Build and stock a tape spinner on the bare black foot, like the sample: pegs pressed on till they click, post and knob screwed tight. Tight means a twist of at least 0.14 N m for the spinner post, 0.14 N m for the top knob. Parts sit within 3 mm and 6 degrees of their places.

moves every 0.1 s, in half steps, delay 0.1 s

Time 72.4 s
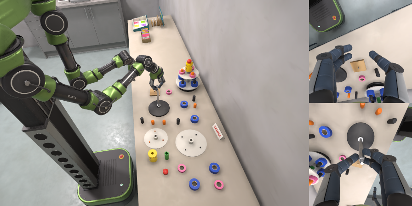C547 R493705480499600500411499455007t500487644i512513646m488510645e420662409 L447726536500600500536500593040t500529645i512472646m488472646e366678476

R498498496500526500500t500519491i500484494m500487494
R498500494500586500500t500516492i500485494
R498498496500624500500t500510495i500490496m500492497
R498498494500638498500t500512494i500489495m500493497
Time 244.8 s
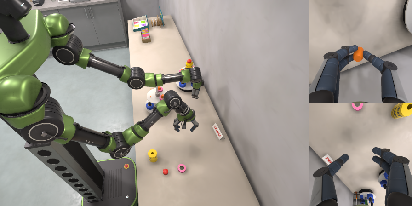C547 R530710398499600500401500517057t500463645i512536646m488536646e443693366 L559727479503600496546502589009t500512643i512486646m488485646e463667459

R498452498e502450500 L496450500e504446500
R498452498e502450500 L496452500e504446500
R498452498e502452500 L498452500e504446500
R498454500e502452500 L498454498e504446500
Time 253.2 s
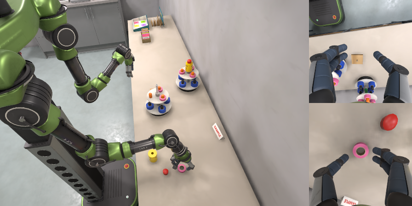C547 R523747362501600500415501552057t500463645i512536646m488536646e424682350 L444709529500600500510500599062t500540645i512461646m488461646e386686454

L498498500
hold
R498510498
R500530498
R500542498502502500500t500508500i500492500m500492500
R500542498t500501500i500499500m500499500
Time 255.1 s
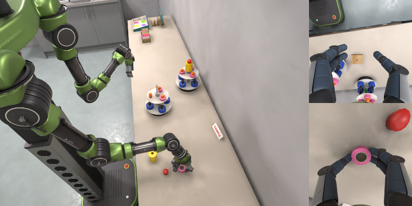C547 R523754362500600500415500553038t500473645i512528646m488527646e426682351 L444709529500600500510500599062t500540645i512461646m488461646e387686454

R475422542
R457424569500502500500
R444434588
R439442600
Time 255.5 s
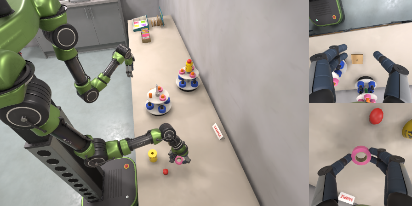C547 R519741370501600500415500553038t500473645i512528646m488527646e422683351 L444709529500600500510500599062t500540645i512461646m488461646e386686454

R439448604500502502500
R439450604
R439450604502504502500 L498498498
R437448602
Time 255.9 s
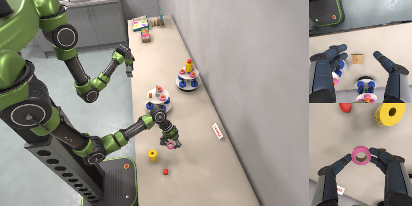C547 R508732389500600500416500554038t500473645i512528646m488527646e419683354 L444709529500600500510500599062t500540645i512461646m488461646e387686454

R437448604
R439448604500502500500
R445450607
R453448609
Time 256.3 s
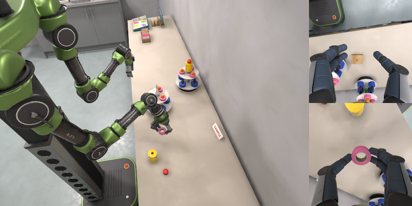C547 R497723408501600500417500556038t500473645i512528646m488527646e419683360 L444709529500600500510500599062t500540645i512461646m488461646e386686454

R458448611
R464448614
R470448616
R474448617
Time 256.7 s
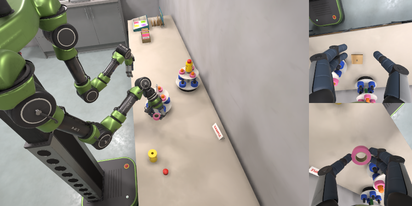C547 R490714429501600500417501556038t500473645i512528646m488527646e422679371 L444709529500600500510500599062t500540645i512461646m488461646e386686454

R478448617502498502500
R478448617
R478448617
R478448617
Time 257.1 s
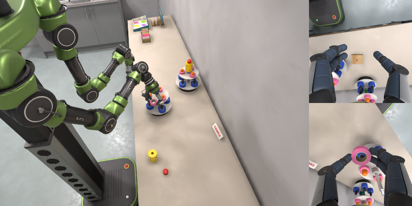C547 R486705450500600500417500555038t500473645i512528646m488527646e427672386 L444709529500600500510500599062t500540645i512461646m488461646e386686454

R478450615
R479456609
R480466595500502500500
R483482571500506498500
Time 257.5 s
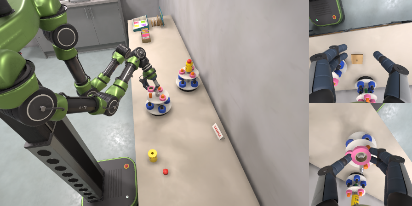C547 R483697471499600500417500556038t500473645i512528646m488527646e430659403 L444709529500600500510500599062t500540645i512461646m488461646e386686454

R491498544502510498500
R495508520502510500500
R498506504502506500500
hold
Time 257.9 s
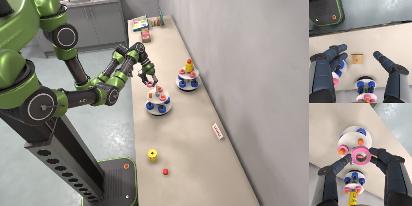C547 R481696479500600500420500560038t500473645i512528646m488527646e431651411 L444709529500600500510500599062t500540645i512461646m488461646e386686454

hold
hold
R496518494
R495540490502500502500
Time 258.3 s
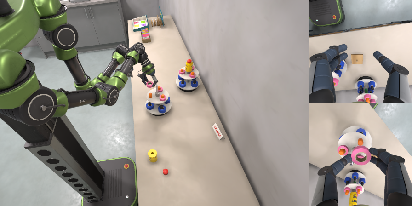C547 R481697479500600500420500560038t500473645i512528646m488527646e431650411 L444709529500600500510500599062t500540645i512461646m488461646e386686454

R493558485
R493560485
R493554489
R494544494
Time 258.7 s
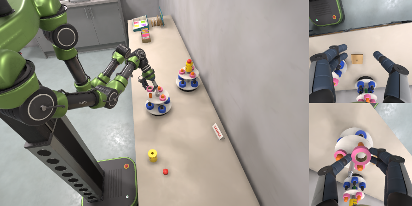C547 R480707477499600501420499560038t500473645i512528646m488527646e431653409 L444709529500600500510500599062t500540645i512461646m488461646e386686454

R496538496
R498534498
R498540496
R498544498
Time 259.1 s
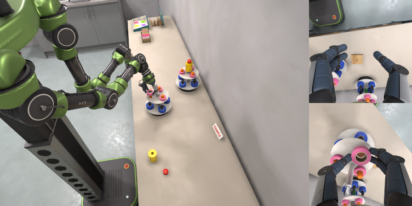C547 R480714477499600501420499560038t500473645i512528646m488527646e430654409 L444709529500600500510500599062t500540645i512461646m488461646e386686454

R498542496
R498534498
hold
hold
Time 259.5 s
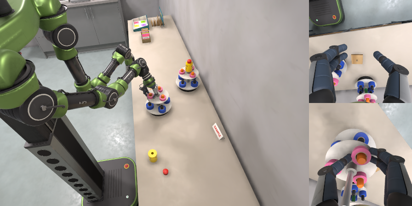C547 R480721477499600501420499560038t500473645i512528646m488527646e430653409 L444709529500600500510500599062t500540645i512461646m488461646e386686454

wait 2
Rt500505499i500495499m500496499
R498494496t500499500i500499500m500499500
R496474494t500499500i500502500m500502500
R493450487t500498500i500503500m500503500
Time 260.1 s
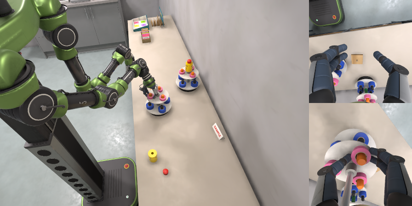C547 R480721477499600501420499560040t500471645i512528646m488527646e430653409 L444709529500600500510500599062t500540645i512461646m488461646e386686454

R480436467t500497500i500504500m500504500
R468434440500498500500t500501500i500499500m500499500 L501498492
R464440409500496500500t500501500i500499500m500499500 L508496472500502500500
R471446390500494500500t500505499i500495499m500496499 L520492443500506500500
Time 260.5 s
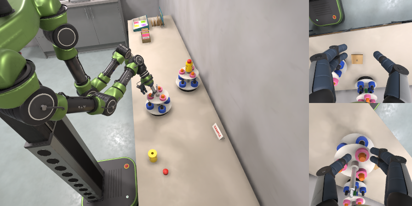C547 R477711471499600501420499560043t500470645i512530646m488530646e428660403 L444709529500600500510500599062t500540645i512461646m488461646e386686453

R488458377500492500500t500499500i500499500m500499500 L534490412500512500500
R503466372498488502500 L543488391500516500500
R515474371498486502500t500498501 L548488379500518500500
R523476371498484500500 L550488375500518500500
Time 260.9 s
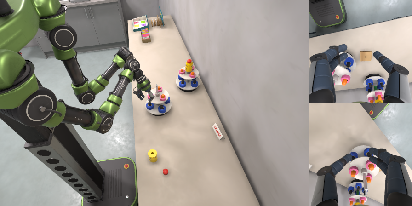C547 R475703449499600502416498555041t500470645i512529646m488528646e423672387 L450707513500600500518500598062t500540645i512461646m488461646e383685451

R525480371498486500500 L550488375498516500500
R523480371498490500500 L550488375498516500500
R521480369498494500500 L550488375498516500500
R519480369 L551488373498518500500
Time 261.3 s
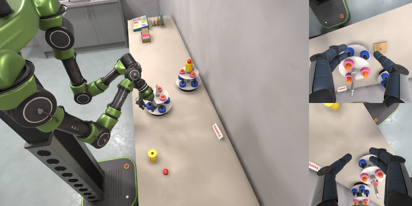C547 R479700426499600501412498548042t500470646i512529646m488529646e420679372 L460706491499600501528500596062t500540645i512461646m488461646e379685452

R519480369 L551488373498518500500
R519480371500504498500 L549490373498518500500
R519478371498508498500 L545494373498518500500
R517476373498510498500 L541500370498518500500
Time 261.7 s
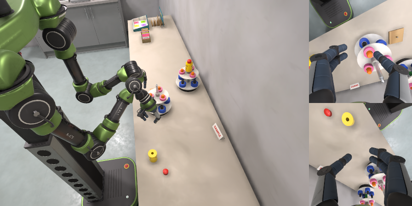C547 R483696403499600501413499548041t500470646i512529646m488529646e416683360 L469704469499600501538500592062t500540645i512461646m488461646e384686454

R517472373498514500500 L533512370498518500500
R517472373498518500500 L527522369498516498500
R519472373498518500500 L521530371498516500500
R518474375498516500500 L515534371498516500500
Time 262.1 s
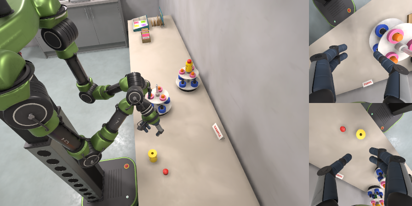C547 R487691380499600501417499556041t500470646i512529646m488529646e412685352 L475706445500600501548499588062t500540645i512461646m488461646e390685453

R521478373498512500500 L513536371498518500500
R521484373498508500500 L513538371498518500500
R521490371 L513538373498516500500
R520494375 L513538373498516500500
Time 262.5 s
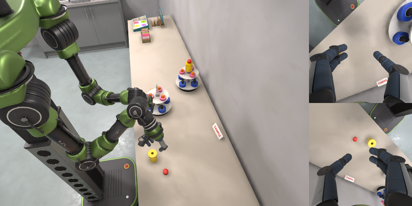C547 R491688357499600501421499562041t500470646i512529646m488529646e412685348 L478713422499600501557500582062t500540645i512461646m488461646e396685449

R518498385498500498500 L513538373498516500500
R515500401498502498500 L513538373498518500500
R507506426498504498500 L512540375498518500500
R501508450 L510544378498516498500
